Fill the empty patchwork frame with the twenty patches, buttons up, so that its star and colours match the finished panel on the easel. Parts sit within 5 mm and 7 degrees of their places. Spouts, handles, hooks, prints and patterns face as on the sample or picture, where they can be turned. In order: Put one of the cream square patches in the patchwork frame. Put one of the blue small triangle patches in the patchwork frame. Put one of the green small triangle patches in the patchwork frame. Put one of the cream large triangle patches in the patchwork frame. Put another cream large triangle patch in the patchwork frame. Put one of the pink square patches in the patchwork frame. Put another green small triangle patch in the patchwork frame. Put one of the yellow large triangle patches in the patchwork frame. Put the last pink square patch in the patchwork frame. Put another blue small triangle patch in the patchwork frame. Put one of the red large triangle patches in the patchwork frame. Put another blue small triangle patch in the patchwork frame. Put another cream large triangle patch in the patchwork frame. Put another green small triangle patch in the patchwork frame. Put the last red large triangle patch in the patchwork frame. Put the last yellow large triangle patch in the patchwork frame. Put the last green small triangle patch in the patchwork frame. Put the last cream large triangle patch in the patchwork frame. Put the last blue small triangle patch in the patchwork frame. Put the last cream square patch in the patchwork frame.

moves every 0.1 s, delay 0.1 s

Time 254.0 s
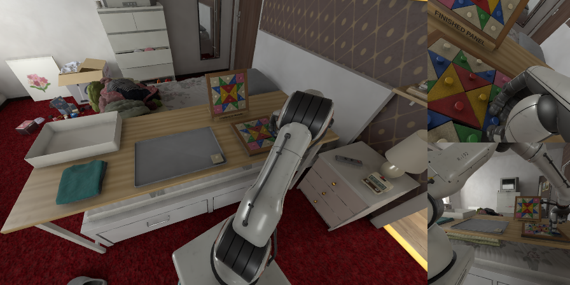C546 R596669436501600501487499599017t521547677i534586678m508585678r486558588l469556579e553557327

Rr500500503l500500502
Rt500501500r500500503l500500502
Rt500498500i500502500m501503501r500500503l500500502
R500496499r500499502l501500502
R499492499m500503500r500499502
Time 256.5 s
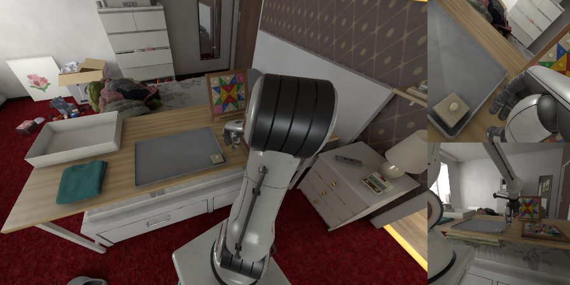C546 R520660397499600504447496585021t521546677i534588678m509588678r486557594l470555584e522531291

R469509483500494501500
R477508487500495501500
R487505493500497501500
R493503497499498501500
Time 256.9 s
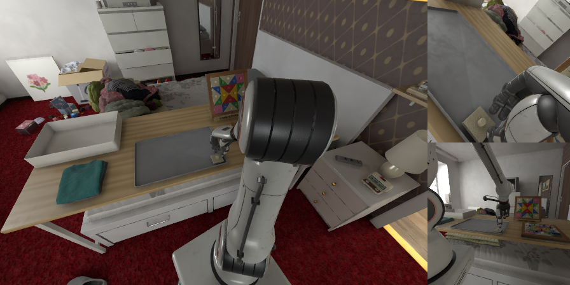C546 R507664391499600504440496580021t521546677i534588678m509588678r486557594l470555584e520531290

R498501499
hold
R501499499500500501500
hold
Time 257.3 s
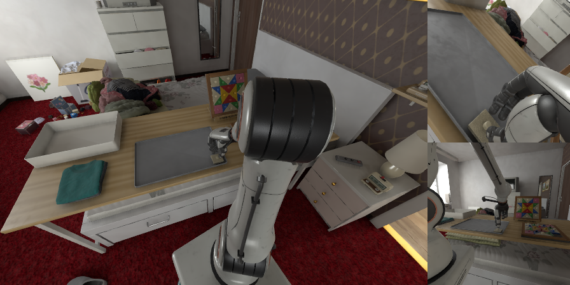C546 R506664390498600503439496579021t521546677i534588678m509588678r486557594l470555584e520531290

R500500500
R500501500
R500504500
R500509499t501502500i500498500m500498500
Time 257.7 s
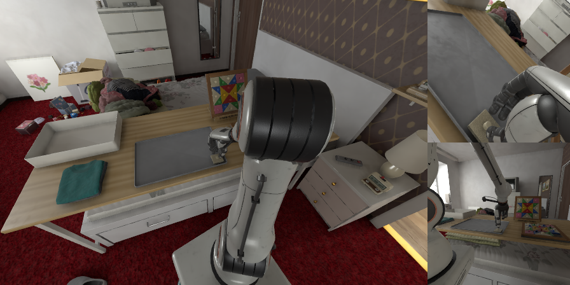C546 R506664390497600503439496579021t521546677i534588678m509588678r486557594l470555584e520531291

R500513499t501504499i500497499m500499499r500500499
R500513500t500501500i500498500m500498500r499500500
R500510500
R500506500t500499500
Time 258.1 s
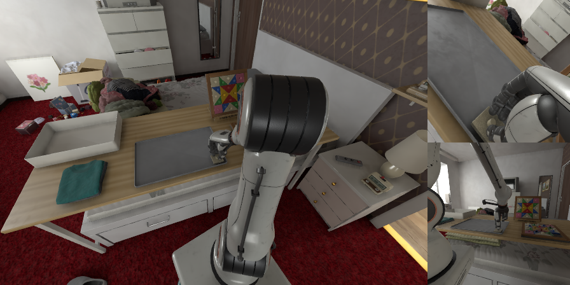C546 R506670390497600503439496579017t521548677i534585678m509587677r486557593l470555584e521532295

hold
hold
Rt500502500i500496500m500498500
R500500499t500504500i500494500m500495500r501500500
Ri500494499
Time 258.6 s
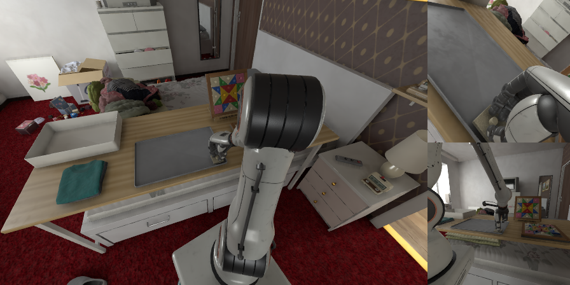C546 R506671390497600503439496579015t521548676i534584678m509585678r485557594l470555585e521532296

Rt500504500i500493499m500495500
Rt500504500i500499499m500495500
Rt500504500m500495500
Rt500501499i499498499m500500499
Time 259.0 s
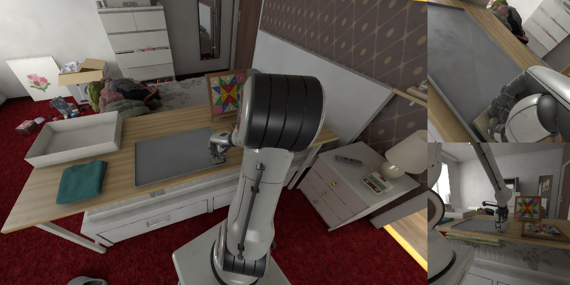C546 R506671390497600503439496579006t521552677i534579678m509580678r486557594l470555585e521532296

Rt500504498i499495499m500499498r499500498l500501498
Rt500505498m500498498r499500496l501500496
Rt500504499i499497499m500498499r500500496l501500496
Ri499498500r500500496l501501496
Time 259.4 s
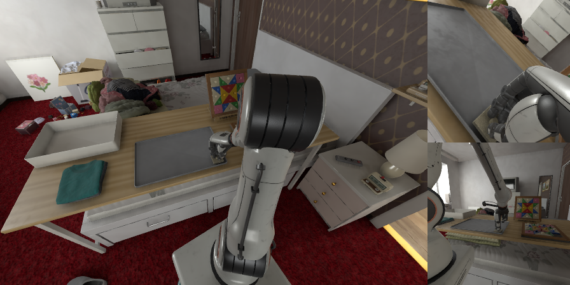C546 R506671390497600503439496579005t521552676i534578678m509579677r486557591l470556582e521532296

Rr500500496l500501497
Rr500501496l500501497
R500499500
R500496500
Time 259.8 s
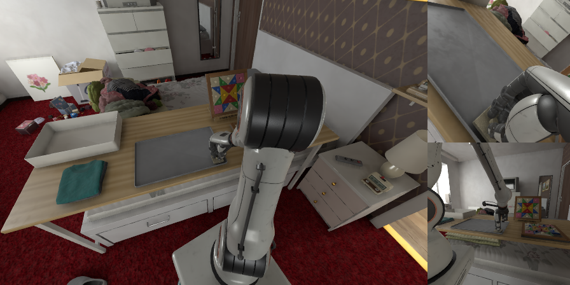C546 R506671390497600503439496579006t521552676i534578678m509579677r486558586l470557578e521532296

R500490500t501503499m500499500r499501499
R502480500
R506473501i500498499r500501500
R514472505
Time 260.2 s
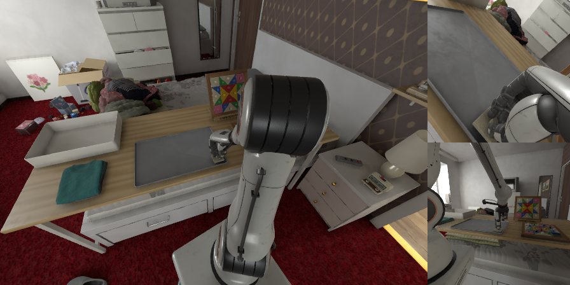C546 R507665390497600503439496579006t521552676i534578678m509580678r486558585l470557577e520531290

R522477508
R533485512
R541493515
R547498518500500500500
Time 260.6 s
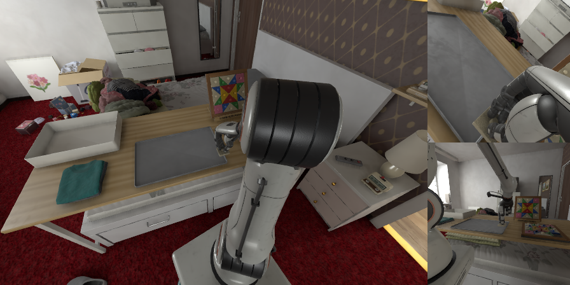C546 R518656395497600504439495579006t521552676i534578678m509580678r486559585l470557577e523531291

R549499519
R550499518
R549500518
R549500518
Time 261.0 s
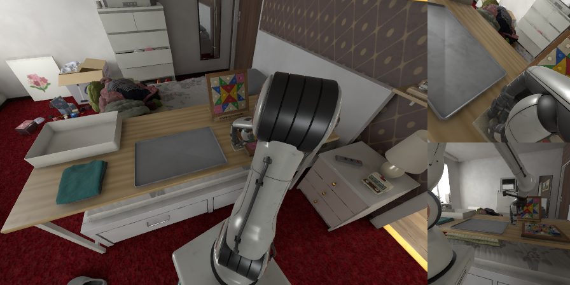C546 R540656402496600504439495579006t521552676i534578678m509580678r486559585l470557577e531535302

R549500518
R549499518
R549499518
R548499518
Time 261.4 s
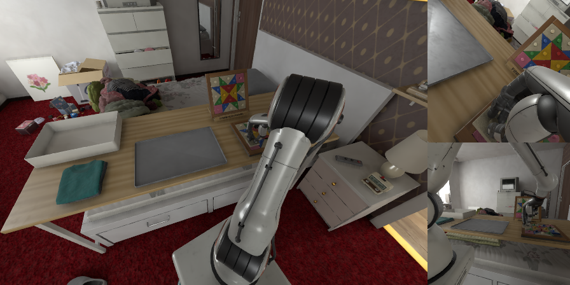C546 R561656410496600503439495579006t521552676i534578678m509579678r486559585l470557577e542541311

R549500518
R549502518
R548504518
R546506517
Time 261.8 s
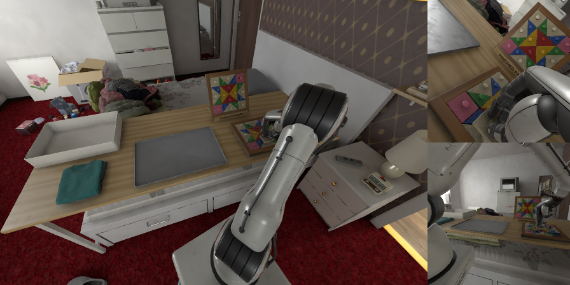C546 R583657418496600503439495579006t521552676i534578678m509579678r486559585l470557577e554552320

R541507515
R533507512
R524506509
R513504505
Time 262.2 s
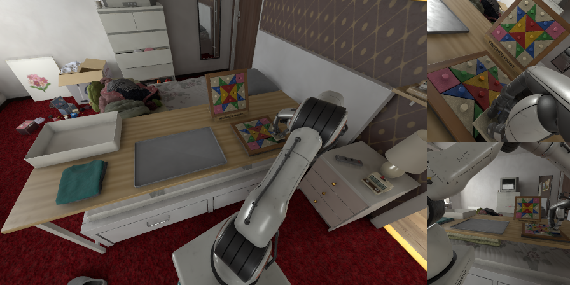C546 R600661424496600503439496579006t521552676i534578678m509579678r486559585l470557577e563563326

R506502502
hold
hold
hold
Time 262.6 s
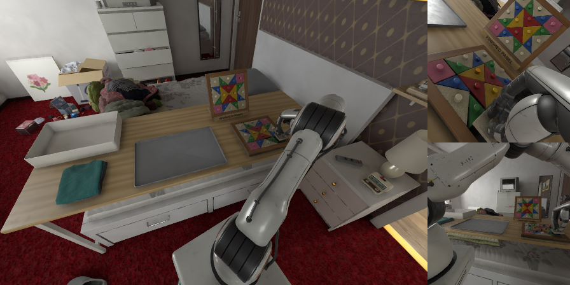C546 R603662425497600503439495579006t521552676i534578678m509579678r486559585l470557577e564565327

R500501500501500500500
R500504500501500501500
R501507499500500503500
R501507499500500503500
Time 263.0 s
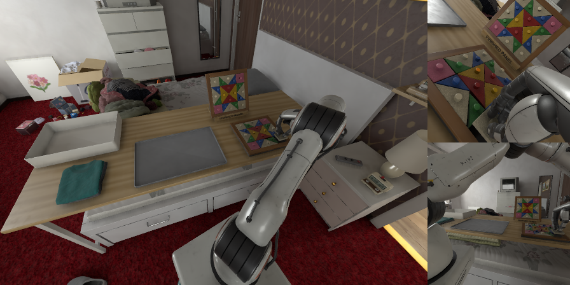C546 R603663425496600504439494579006t521552676i534578678m509579678r486559585l470557577e565566327

R500508499t499503499l500500501
R499508499
R499507499
R499505499
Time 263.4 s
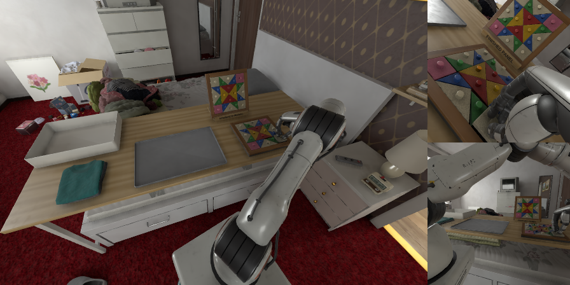C546 R603667425494600504439493579006t520552676i534578678m509580678r486559586l469557578e566568328

R499503499
R499502499t501502500i500499500
R499502499t500501500i499500500m500499500
R499502499t500499500i500501500m500501500
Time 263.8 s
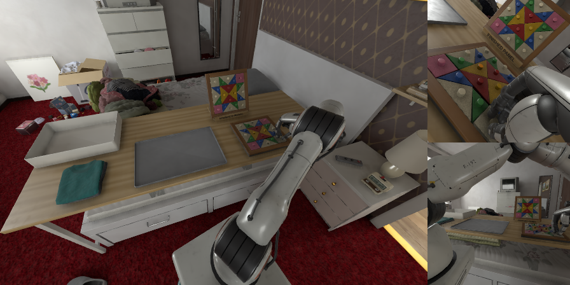C546 R603669425494600504439493579006t520551676i534578678m509580678r486559586l469557578e566569328

Rt500499500i500501500m500502500
Rt500497500i500502500m500502500
Rt500496500i500503500m500503500
Rm500503500
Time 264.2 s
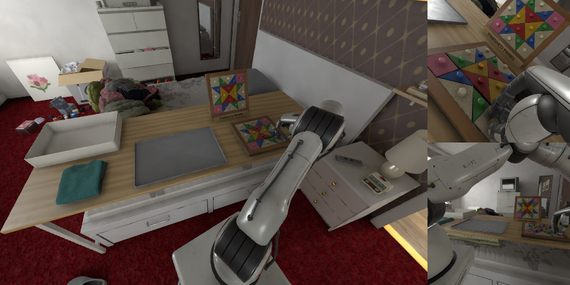C546 R603669425494600504439493579009t520551676i534580678m509582678r486559586l469557578e566569328

R500498500t500496500
R500497499
R499497499i500501500m500501500r500500501l500500501
Rt501501501i500503500r500500503l500500502
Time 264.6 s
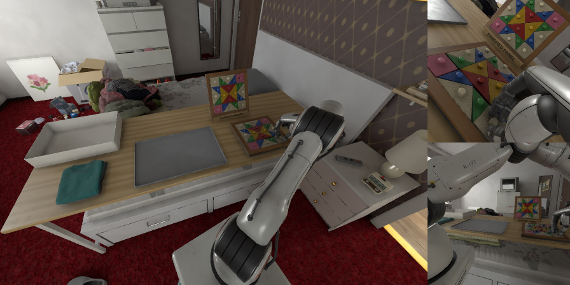C546 R603669425494600504439493579015t520547676i534582678m509584678r486559586l469557578e566569328

Rr500498504l500500502
Rr500498505l500500502
Rr500498504l501500502
Rr500500503l501500502
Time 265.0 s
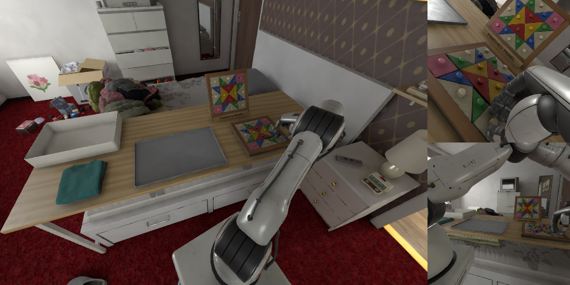C546 R603669425494600504439493579016t521548677i534585678m509585678r486557591l469557580e566569328

R500498499t500498500i500502500m500503500r500501502l500500502
R500496499t500497500i500503500l500500502
R500492499l500499502
R499486500
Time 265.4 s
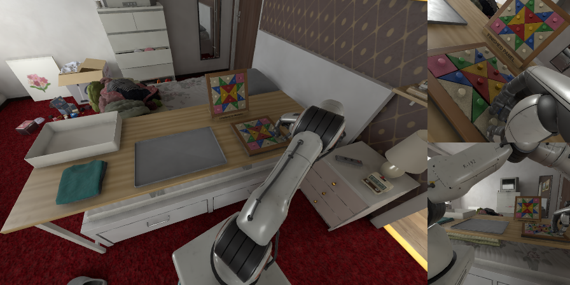C546 R603668425494600504439493579020t521546677i534587678m509587678r486557593l469557583e566568328

R499480501l501499501
R500472503
R503466507t500498500i500502500m500502500
R504462512500500499500t500492500i500507500m500508500
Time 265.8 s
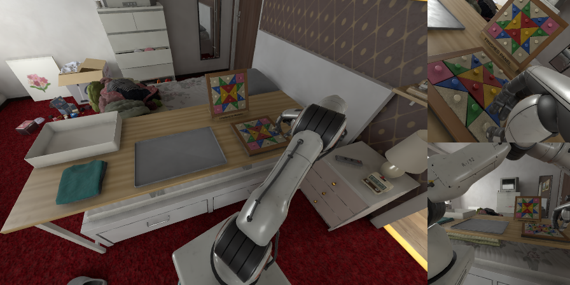C546 R604658426494600504439493579022t521545677i534588678m509588678r486557593l470556584e565566327

R505461516t500487500i500512500m500513500
R506463519500500499500t501488500i500512500m500512500
R508469521500500498500
R506477519
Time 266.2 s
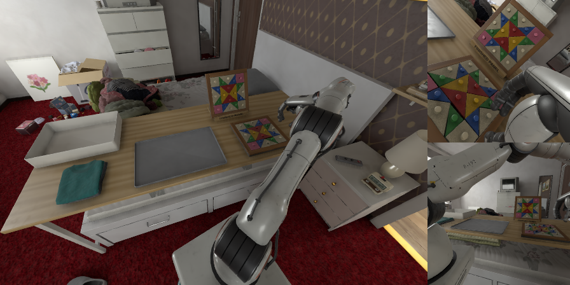C546 R607642434495600504439494579047t521532677i534601678m509601678r486557593l470556584e566572331

R505483515500500499500t500499500
R503490509500500499500
R501495505
R500498502
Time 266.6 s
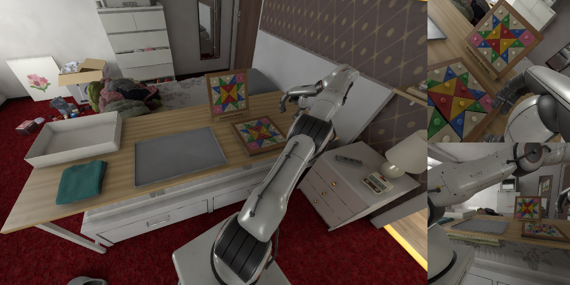C546 R609636440497600503439496579050t521531677i534602678m509602678r486557593l470556584e569581335

hold
hold
hold
hold
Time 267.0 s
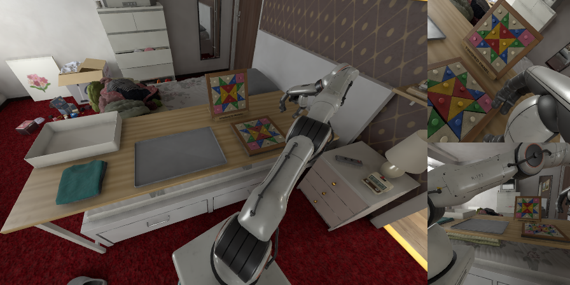C546 R609635440497600504439495579050t521531677i534602678m509602678r486557593l470556584e569582336

hold
hold
hold
hold
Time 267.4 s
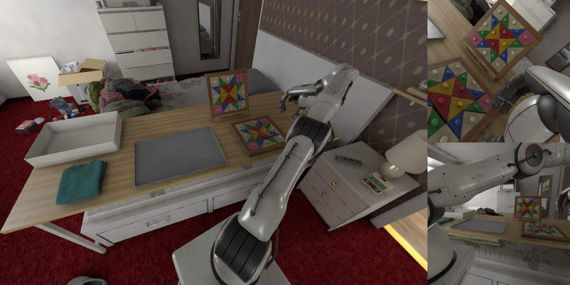C546 R609635440497600504439495579050t521531677i534602678m509602678r486557593l470556584e569582336

hold
hold
hold
hold
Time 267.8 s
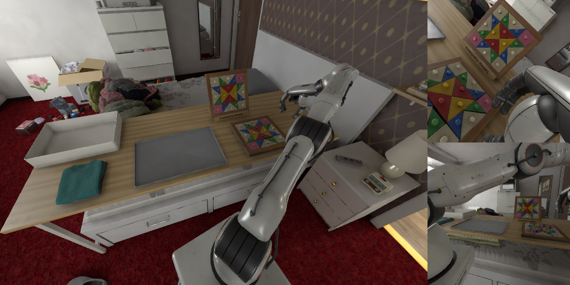C546 R609635440497600504439495579050t521531677i534602678m509602678r486557593l470556584e569582336

done
